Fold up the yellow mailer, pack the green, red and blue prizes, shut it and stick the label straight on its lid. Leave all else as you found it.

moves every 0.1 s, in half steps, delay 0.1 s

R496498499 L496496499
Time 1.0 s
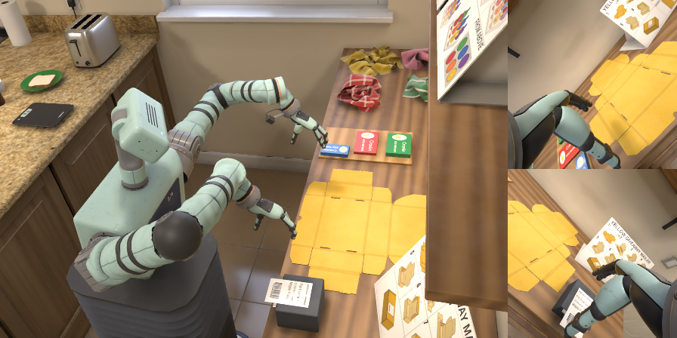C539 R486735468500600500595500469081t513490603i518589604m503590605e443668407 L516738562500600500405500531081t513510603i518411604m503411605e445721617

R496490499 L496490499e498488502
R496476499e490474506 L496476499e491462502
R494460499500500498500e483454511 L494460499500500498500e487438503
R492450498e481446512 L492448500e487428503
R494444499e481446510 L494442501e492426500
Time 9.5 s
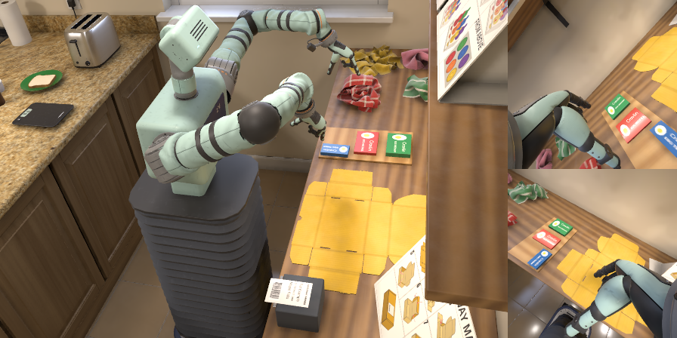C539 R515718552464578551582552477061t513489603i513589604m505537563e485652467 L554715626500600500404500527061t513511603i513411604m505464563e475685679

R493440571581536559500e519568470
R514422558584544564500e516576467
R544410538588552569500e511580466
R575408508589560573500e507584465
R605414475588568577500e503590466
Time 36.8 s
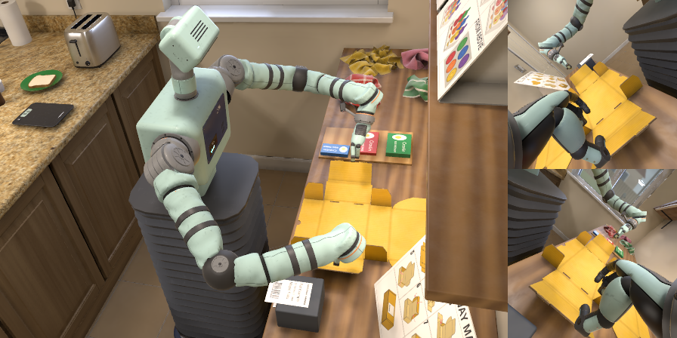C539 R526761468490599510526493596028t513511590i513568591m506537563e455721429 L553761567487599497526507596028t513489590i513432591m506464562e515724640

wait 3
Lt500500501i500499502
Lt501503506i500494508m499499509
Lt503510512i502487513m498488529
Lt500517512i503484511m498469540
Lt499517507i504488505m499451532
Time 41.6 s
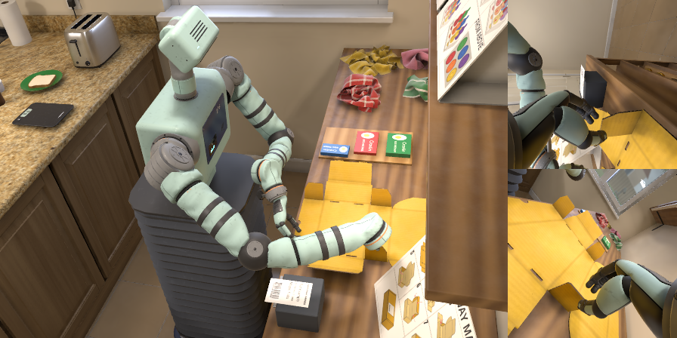C539 R556770482516599506528490595022t513522604i518556605m504556605e473728447 L501770497561576477524510596022t513478604i517444605m503443605e494758598

R499518502 L499520502
R499542502 L499542504
R501550502 L499548504
R501546502 L499544504498500501500
R499528502 L499526504
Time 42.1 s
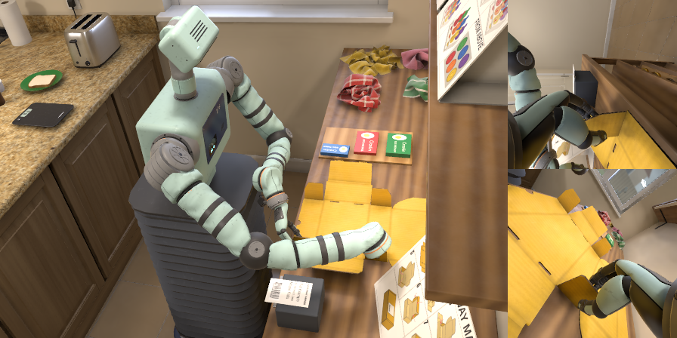C539 R556779482516599506528490595022t513522604i518556605m504556605e474731450 L501779497561576477524510597022t513478604i517444605m503443605e493759600

hold
L499498502
hold
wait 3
R501496502 L498496501
hold
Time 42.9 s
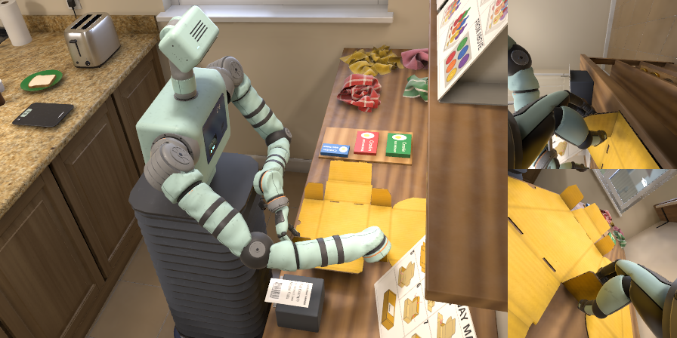C539 R557782482516599506528490595022t513522604i518556605m504556605e474733452 L501782497560576477524510596022t513478604i517444605m503443605e492760601

R499496502
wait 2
Rt500505500i500496500m500496500 Lt500496500i500504500m500505500
hold
Ri500496500m500496500 Lt500496500m500505500
Rt500504500i500496500m500496500 Lt500496500i500504500m500505500
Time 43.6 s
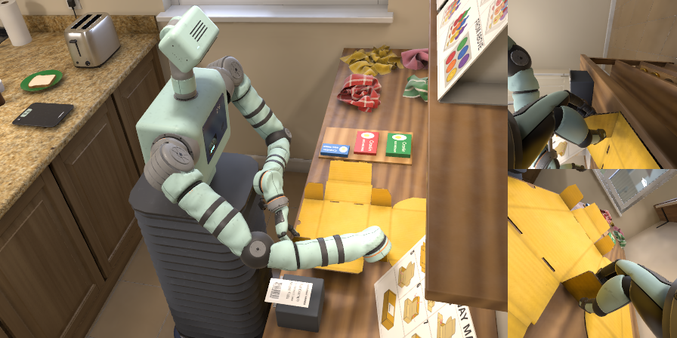C539 R557782482516599506528490595015t513526604i518553605m504553605e474732452 L501782497560576477524510596015t513475604i517447605m503447605e492760601

Ri500496500m500496500 Li500504500m500505500
Rt500503500i500496500m500496500 Lt500497500i500504500m500505500
Rt500503500i500496500m500496500 Lt500496500i500504500m500505500
Rt500504500i500495500m500496500 Li500504500m500505500
Ri500495500m500496500 Lt500496500i500504500m500505500
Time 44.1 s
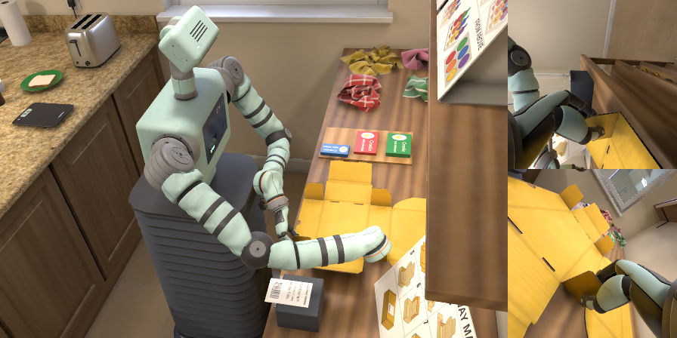C539 R557782482516599506528490595005t513530604i518548605m504547605e474732452 L501782497560576477524510596005t513470604i517452605m503454605e492760601

Rt500504500i500495500m500496500 Lt500498500i500505500m500501500
Rt500501500i500497500m500499500 Lt500499500i500503500m500501499
Rt501511496i499493497m500498498 Lt501489496i500506497m500505497
Rt502521490i499487493m500495496 Lt502479491i499511494m501509496
Rt504528485i499483490m500492495 Lt504472485i499515491m501511494
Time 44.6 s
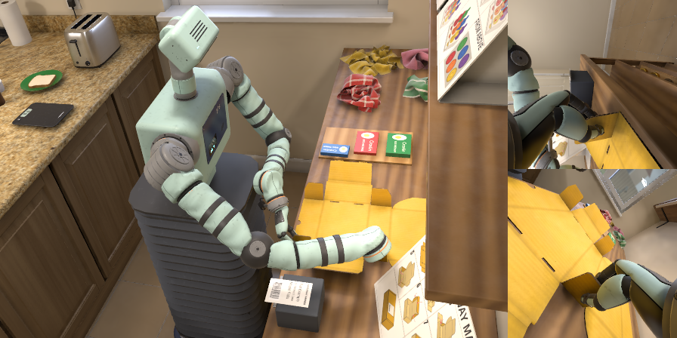C539 R557782482516599506528490595000t513532604i517544606m504545605e474732452 L501782497560576477524510596000t513468604i518457605m503456605e492760601

R497494503t503526486 L501496502
R493492504499500498500i497482491m501491496 L502492501501502502500t503474487i499515492m500511494
R491490505t504525487 L504490501502502506500
R491488505499500498500 L508488500502500506500
R489488505 L512488499502500506500
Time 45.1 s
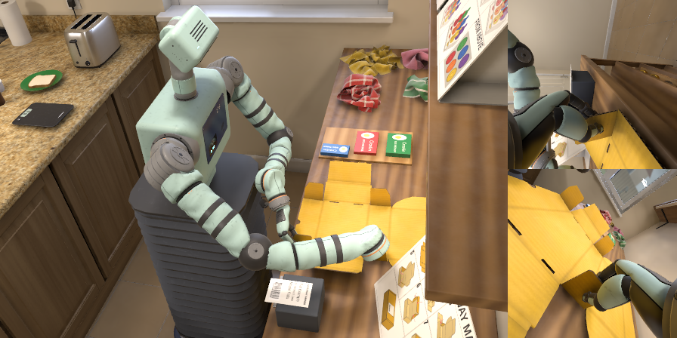C539 R556781482517598505528490596000t512534603i517544605m504545605e473733451 L502781497558578477525510596000t514467604i519457604m506456605e494759601

R485488506499500498500e487498483 L514488498502500508500
R482488509499500496500 L518488497503500510500
R479488508 L522486496503500512500
R477488508499500498500 L526488497503502512500
R474490509499500498500 L528488496503502512500
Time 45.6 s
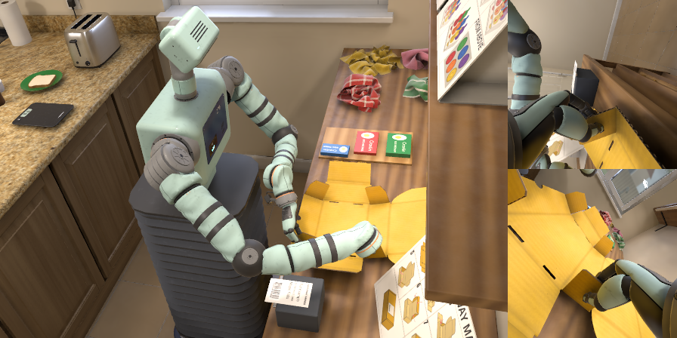C539 R553778483520598504528490596000t511534603i517544605m504545605e469733447 L505778496550584478525510596000t515467604i519457604m506456606e498756599

R470492512501500498500 L532490495504500513500
R466494513501500496500 L536492494504500513500
R466498513499500496500 L535496492504502515500
R468500511499500496500 L535500492504502515500
R468504513499500496500 L534502495504502515500t502474487m498512493
